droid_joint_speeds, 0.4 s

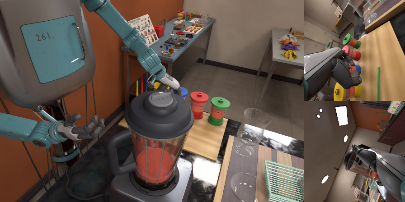R joints -15 13 -24 99 19 39 90, 382 -105 298, 46 73 51, 82 -57 8, 0, tips 65 95 80, 23 80 105, 5 84 111. L joints 28 33 -48 104 6 -105 77, 421 275 144, -17 13 -98, -76 -65 4, 9, tips 17 -30 106, 18 -64 108, 7 -43 74. Torso joints 569. Base. Camera 731 -441 651, -39 73 -56, 86 51 5

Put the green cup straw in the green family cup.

[0.00, 0.00, 0.00, 0.00, 0.00, 0.00, 0.00, 1.00, 0.000, 0.000, 0.000, 0.000, 0.000, 0.000, 0.000, 0.000, 0.000, 0.08, -0.36, 0.00, -0.58, -0.13, -0.23, 0.46, 0.91, 0.000, 0.000, 0.000, 0.000, 0.000, 0.000, 0.000, 0.000, 0.000, -0.001, 0.000, 0.000, 0.000]
